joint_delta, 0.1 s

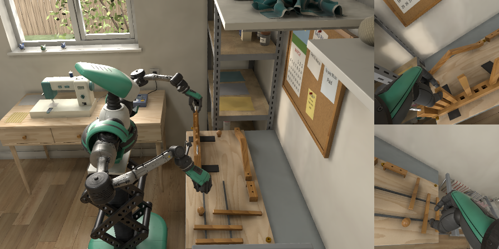R joints 77 88 -64 124 63 -76 57, 459 -369 205, 0 -1 -100, 94 -34 0, 12, tips 15 28 125, 15 66 125, 7 43 74, -10 40 66, -21 39 59. L joints 92 86 -72 129 76 -70 50, 447 269 247, 3 -13 -99, -100 -2 -3, 2, tips 15 -35 124, 16 -58 125, 7 -45 65, -10 -42 58, -22 -41 52. Torso joints 277. Base. Camera 428 -1417 1185, -2 85 -52, 100 0 -3

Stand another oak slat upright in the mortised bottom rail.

Rt500500499i500499500m500500500r500500500l500500500 L495502497511485504509499t501494498i501505499m500501500r500500500l500500500 B500500500
